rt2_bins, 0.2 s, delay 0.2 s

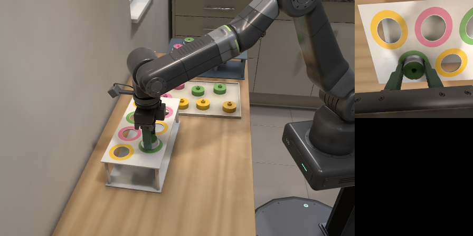R 658 44 120, 0 0 -100, -29 -96 0, 41. Base. Camera 695 778 737, -12 -79 -60, -99 16 -1

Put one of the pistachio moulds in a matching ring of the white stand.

0 128 128 128 128 128 128 120 128 128 128
